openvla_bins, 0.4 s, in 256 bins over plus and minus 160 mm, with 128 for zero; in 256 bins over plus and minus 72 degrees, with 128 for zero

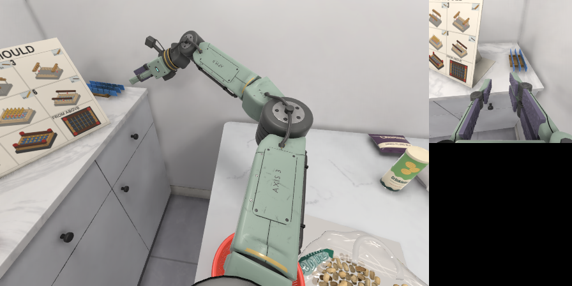R -268 -230 704, -85 19 48, 25 -66 71, 34. Base. Head 9 43. Camera 450, 0 -73 -68

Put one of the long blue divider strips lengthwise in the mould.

128 128 128 128 128 128 71 138 132 128 128 128
